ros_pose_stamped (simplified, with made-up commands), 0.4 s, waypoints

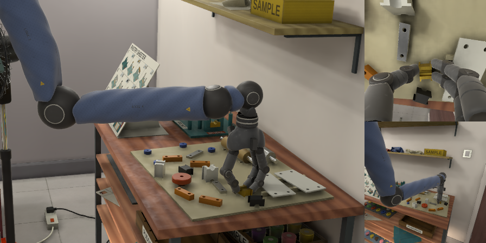R 344 -875 793, 0 -1 -100, 74 -67 1, 22, tips 0 -23 177, 15 21 178, -15 24 178. Base. Camera -1152 -1304 1464, 88 37 -30, 39 -92 4
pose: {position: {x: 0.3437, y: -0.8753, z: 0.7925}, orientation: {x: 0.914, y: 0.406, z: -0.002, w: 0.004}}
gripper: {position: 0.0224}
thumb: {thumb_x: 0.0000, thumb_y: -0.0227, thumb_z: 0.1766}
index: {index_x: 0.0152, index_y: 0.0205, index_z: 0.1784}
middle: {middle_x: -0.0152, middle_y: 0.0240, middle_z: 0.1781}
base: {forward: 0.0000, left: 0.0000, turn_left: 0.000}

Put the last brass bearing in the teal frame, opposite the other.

pose: {position: {x: 0.3502, y: -0.8690, z: 0.8162}, orientation: {x: 0.913, y: 0.408, z: -0.003, w: 0.000}}
gripper: {position: 0.0075}
thumb: {thumb_x: 0.0000, thumb_y: -0.0110, thumb_z: 0.1723}
index: {index_x: 0.0152, index_y: 0.0115, index_z: 0.1754}
middle: {middle_x: -0.0152, middle_y: 0.0151, middle_z: 0.1752}
base: {forward: -0.0001, left: 0.0002, turn_left: 0.001}
